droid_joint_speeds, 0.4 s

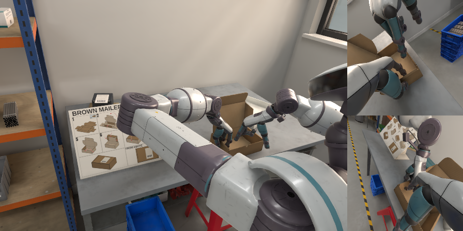R joints 74 58 -43 130 67 -80 20, 585 -184 133, -9 -7 -99, 77 62 -11, 85, tips 22 -14 152, 21 129 153, 8 54 93. L joints 121 24 -106 93 101 -52 -24, 694 -78 54, -1 21 -98, -3 98 21, 0, tips 26 -64 145, 35 -102 156, 4 -53 79. Torso joints 421. Base. Camera -126 542 800, 79 -35 -51, -38 -92 6

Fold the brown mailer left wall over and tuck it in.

[-0.03, -0.17, -0.11, -0.04, -0.21, -0.01, 0.09, 0.29, 0.000, 0.000, 0.000, 0.000, 0.000, 0.000, 0.000, 0.000, 0.000, 0.00, 0.00, 0.00, 0.00, 0.00, 0.00, 0.00, 1.00, 0.000, 0.000, 0.000, 0.000, 0.000, 0.000, 0.000, 0.000, 0.000, 0.000, 0.000, 0.000, 0.000]
